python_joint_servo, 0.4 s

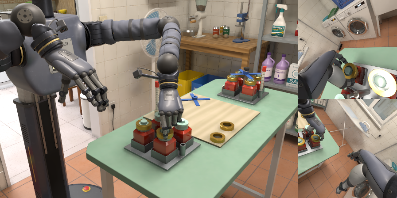R joints 78 59 -48 120 -103 90 -145, 490 -225 287, 1 0 -100, 94 34 1, 96, tips 15 -12 123, 21 106 124, 4 106 125, -13 107 122, -28 104 102. L joints 97 31 -108 95 86 -39 14, 570 30 109, 0 0 -100, -60 80 0, 32, tips 15 -14 124, 15 -78 125, 6 -44 63, -10 -41 56, -22 -41 51. Torso joints 690. Base. Camera 990 -634 557, -54 74 -39, 81 59 -1
right.servo_j([1.355, 1.028, -0.842, 2.097, -1.801, 1.579, -2.526])
right.gripper.move(0.096)
right.move_thumb(0.015, -0.012, 0.123)
right.move_index(0.021, 0.106, 0.124)
right.move_middle(0.004, 0.106, 0.125)
right.move_ring(-0.013, 0.107, 0.122)
right.move_little(-0.028, 0.104, 0.102)
left.servo_j([1.694, 0.544, -1.880, 1.656, 1.508, -0.683, 0.237])
left.gripper.move(0.032)
left.move_thumb(0.015, -0.014, 0.124)
left.move_index(0.015, -0.078, 0.125)
left.move_middle(0.006, -0.044, 0.063)
left.move_ring(-0.010, -0.041, 0.056)
left.move_little(-0.022, -0.041, 0.051)
torso.move(0.690)
base.move(0.000, 0.000, 0.000)

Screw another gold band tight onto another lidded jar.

right.servo_j([1.353, 1.029, -0.842, 2.097, -1.802, 1.578, -2.527])
left.servo_j([1.440, 0.489, -1.506, 1.379, 1.876, -1.042, -0.738])
left.gripper.move(0.018)
left.move_thumb(0.015, -0.036, 0.120)
left.move_index(0.017, -0.055, 0.121)
left.move_ring(-0.010, -0.043, 0.055)
left.move_little(-0.021, -0.041, 0.051)
